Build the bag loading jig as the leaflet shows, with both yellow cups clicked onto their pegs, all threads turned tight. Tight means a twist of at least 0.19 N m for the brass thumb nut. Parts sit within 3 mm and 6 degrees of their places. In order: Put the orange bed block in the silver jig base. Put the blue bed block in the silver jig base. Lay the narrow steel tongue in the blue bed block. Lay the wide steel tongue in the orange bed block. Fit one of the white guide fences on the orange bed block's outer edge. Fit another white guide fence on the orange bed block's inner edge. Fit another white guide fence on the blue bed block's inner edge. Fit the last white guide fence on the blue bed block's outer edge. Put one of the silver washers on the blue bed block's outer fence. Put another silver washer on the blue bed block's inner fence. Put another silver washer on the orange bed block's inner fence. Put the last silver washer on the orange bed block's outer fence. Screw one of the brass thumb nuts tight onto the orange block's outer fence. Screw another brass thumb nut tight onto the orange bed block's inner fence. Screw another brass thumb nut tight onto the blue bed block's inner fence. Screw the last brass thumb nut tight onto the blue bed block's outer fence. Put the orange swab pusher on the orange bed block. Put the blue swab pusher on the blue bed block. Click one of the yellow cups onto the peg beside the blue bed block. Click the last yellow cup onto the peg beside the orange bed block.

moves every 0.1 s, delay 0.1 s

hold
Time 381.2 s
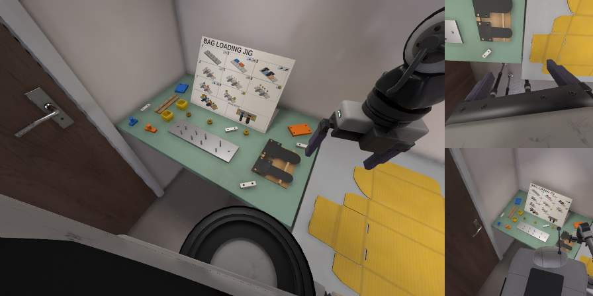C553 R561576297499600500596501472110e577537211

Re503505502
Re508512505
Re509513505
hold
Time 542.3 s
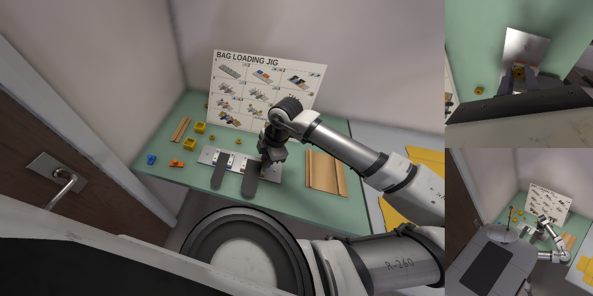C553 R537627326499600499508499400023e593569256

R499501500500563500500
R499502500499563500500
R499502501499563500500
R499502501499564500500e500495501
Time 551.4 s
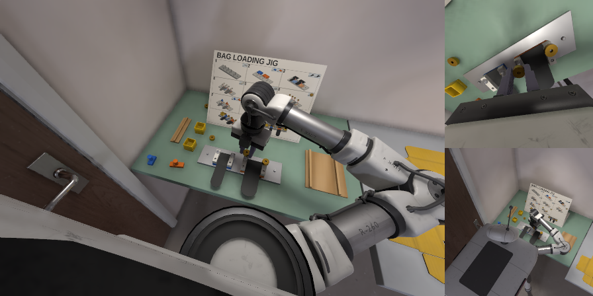C553 R520621332499600498584500446024e589575276

hold
hold
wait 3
R500503500
R500506500
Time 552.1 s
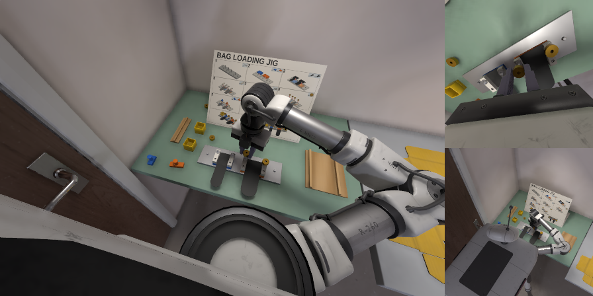C553 R520621331499600498584500446024e589575276

R500508500
R499507500
R500507500
R500506500501499500500
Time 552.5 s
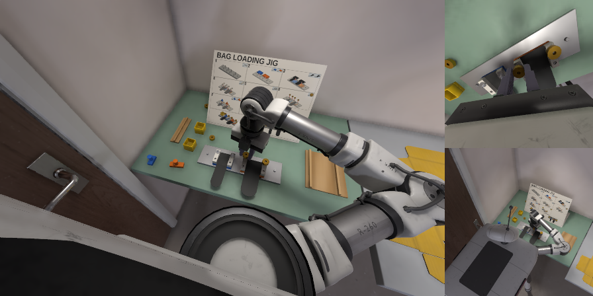C553 R520624331499600498584500446024e589576276

R500506500
R500504500
hold
hold
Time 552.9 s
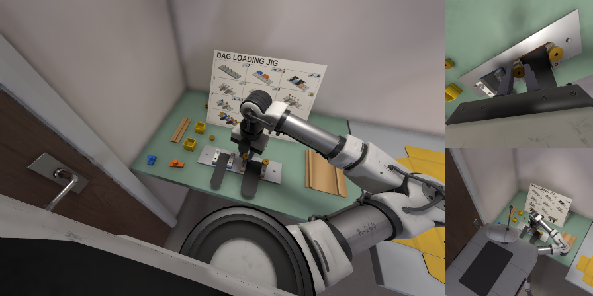C553 R520626331500600499585500447024e589577275

R500502501500523501500
R500502501500546500500
R500502501500558500500
R500502501500559500500e500498500
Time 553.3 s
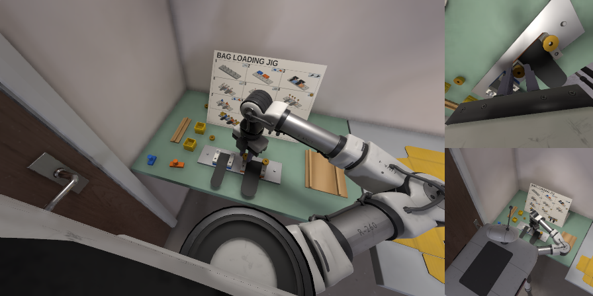C553 R520626331499600499565499424023e589577275

R500502501500559500500
R500502501500559500500
R500502501500559500500e501497499
R500502501500559500500
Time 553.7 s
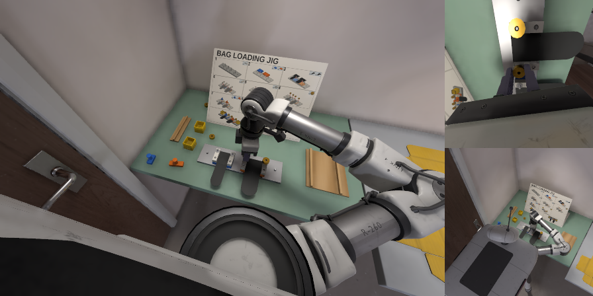C553 R520624331499600499479499402023e590573275

R500502501499559500500
R500502501499559500500e500498501
R500502501499560500500
R500502501500560500500
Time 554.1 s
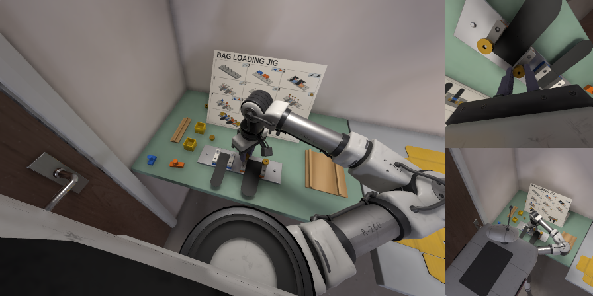C553 R520626331499600499420498440023e590573275

R500502501500559500500
R500502501499559500500
R500502501499559500500
R500502501499559499500
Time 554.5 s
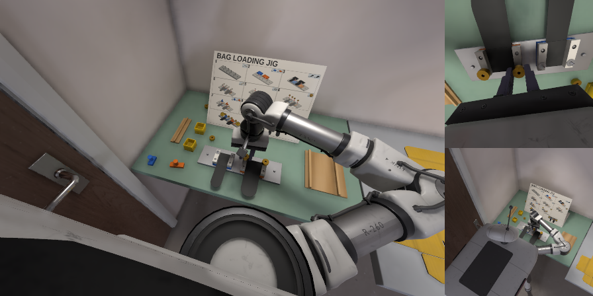C553 R520627331499600499404499528023e590572274

R500502501499559499500e499496502
R500502501499559500500
R500502501500559500500
R500502501500559499500
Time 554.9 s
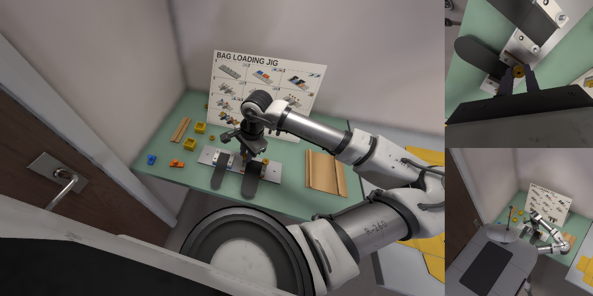C553 R520626331499600499455500589023e590569274

R500502501499559499500
R500502501499556500500e499495501
R500502501500537500500
hold
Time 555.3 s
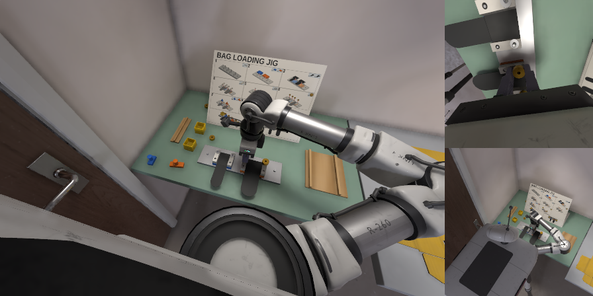C553 R520626331499600499523501597023e589565274

hold
hold
R500502501500501500510
R500502501500501500507
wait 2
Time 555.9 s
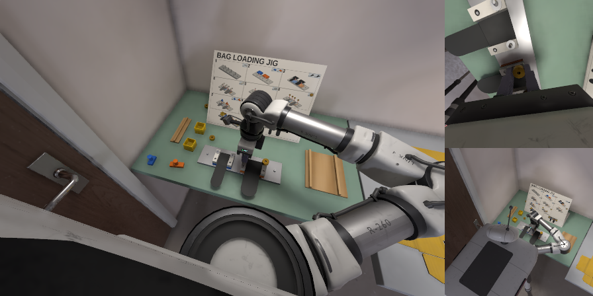C553 R520626331499600499536501593024e589565274

R500500500
hold
R500499500500486500500
R500500500500463500500
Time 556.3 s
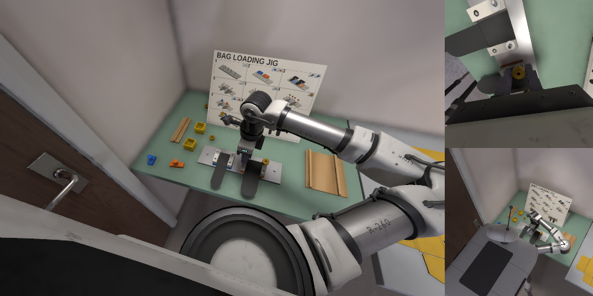C553 R520627331499600499536501593030e589565274

R500500500500445500500
R500500500500438500500e501512501
R500500500500437501500
R500501500500437501500
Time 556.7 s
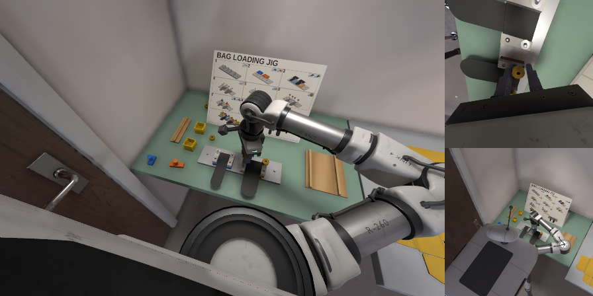C553 R520627331499600499472501596030e589567274

R500500500500437500500
R500500500501437500500
R500500500501437500500
R500500500500437501500e500510501
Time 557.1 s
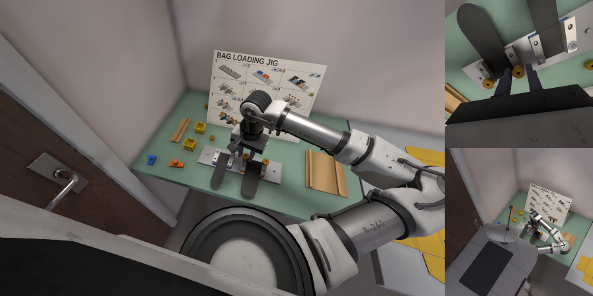C553 R520627331499600499408500539030e590570275

R500500500500437500500
R500500500500437501500
R500501499500437500500
R500500500501437501500e500506500
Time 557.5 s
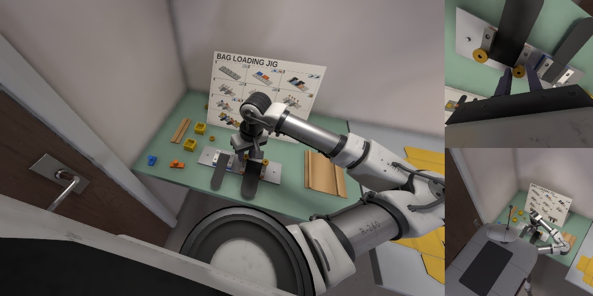C553 R520628331499600499412498453030e590574275

R500500500501437501500
R500500500500437501500
R500499500500437500500e500505501
R500500500500437500500
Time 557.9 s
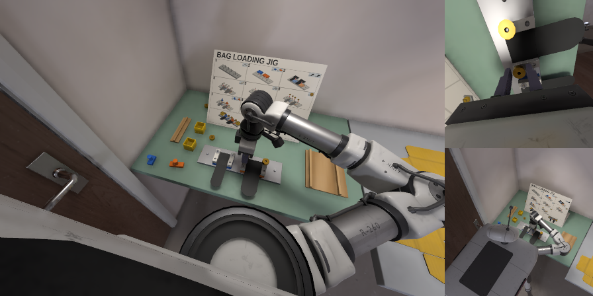C553 R520626331499600499480499402030e590575275

R500500500501437500500
R500501500501437500500e500506500
R500500500500437500500
R500500500500437500500
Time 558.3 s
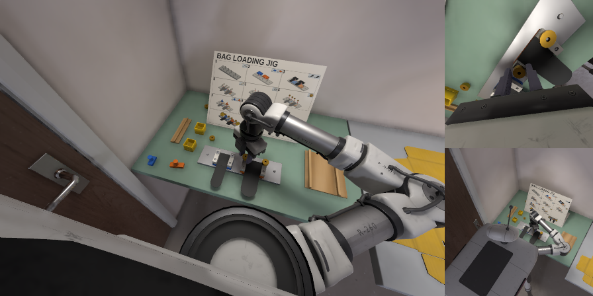C553 R520627331499600499564500423030e590577275

R501499501500437501500
R500500500500437501500e499506501
R500500500500437500500
R500501500501437500500
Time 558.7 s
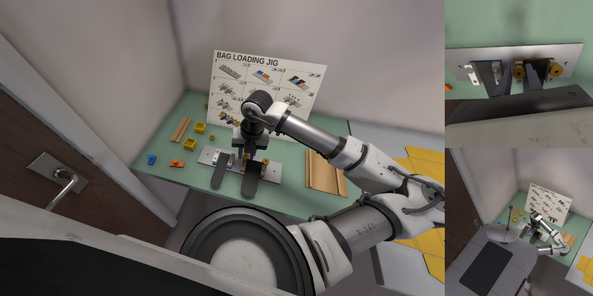C553 R520626332499600499600501500030e589578275

R500500500501451500500
R500500500500474500500
hold
hold
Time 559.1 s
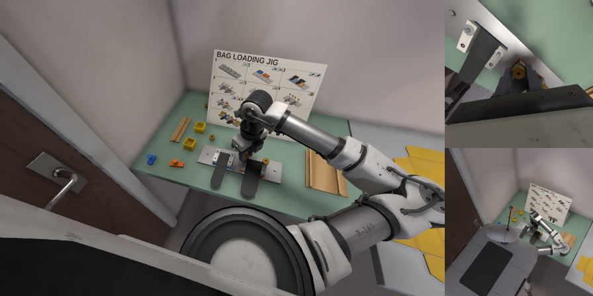C553 R520626331499600499579501561030e589579275

hold
R500500500500500500470
hold
hold
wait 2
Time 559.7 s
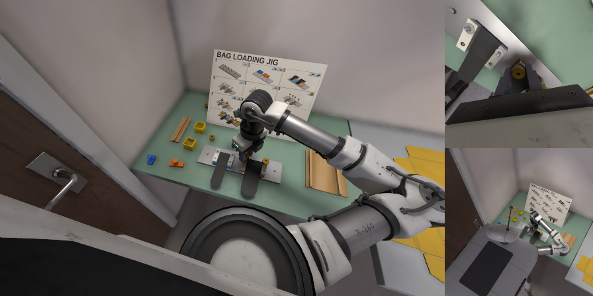C553 R520626331499600499578501563025e589579275

hold
R500500500500514500500
R500500500500537500500e500500499
R500500500500555500500
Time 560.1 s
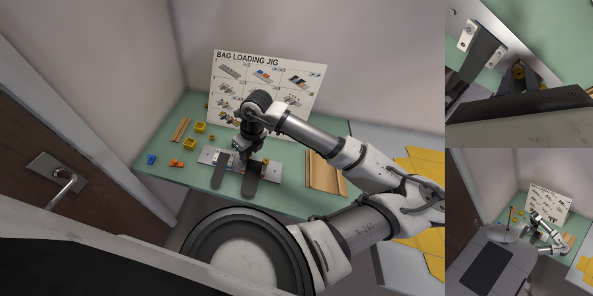C553 R520626331499600499581502558023e589579275

R500500500500562500500
R500500500499563500500
R500500500499563500500e501498499
R500500500499563499500
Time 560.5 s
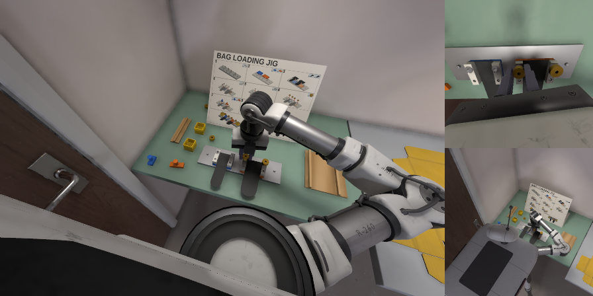C553 R520627331499600499598501480023e589578275

R500500500499563499500
R500500500500563499500
R499500500500563500500e499498501
R499500500499563500500
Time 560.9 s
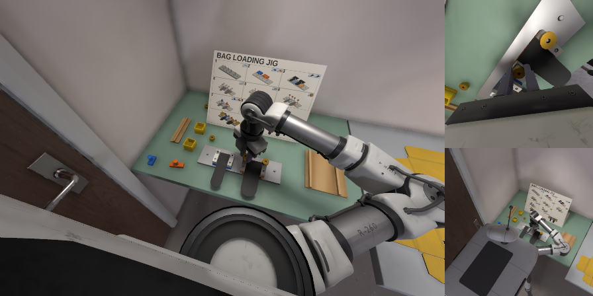C553 R520627331499600499547500412023e590577275

R499500500499563500500
R499500501499563500500e500494501
R499500501499563500500
R499500501499563500500e500497501
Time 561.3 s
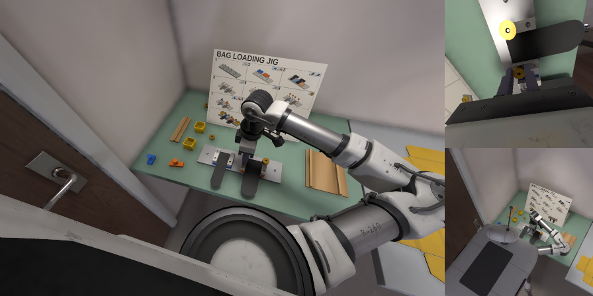C553 R520626331499600499461499408023e590574274

R499500501500563500500
R499500501500563500500
R499500501500563500500
R500500501499563500500e500496500
